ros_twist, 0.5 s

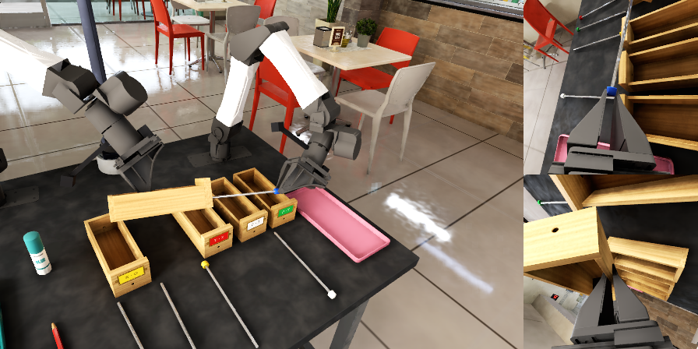R 339 8 949, 52 45 -72, -82 4 -57, 6. L 402 299 927, 44 -70 -56, -81 -3 -59, 13. Camera 922 -90 1402, -70 45 -56, 49 87 9

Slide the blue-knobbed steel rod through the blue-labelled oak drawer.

right_twist: {linear: {x: 0.002, y: -0.007, z: -0.001}, angular: {x: -0.03, y: -0.01, z: -0.02}}
right_gripper: {position: 0.000}
left_twist: {linear: {x: -0.004, y: -0.046, z: -0.002}, angular: {x: 0.04, y: 0.00, z: 0.00}}
left_gripper: {position: 0.008}
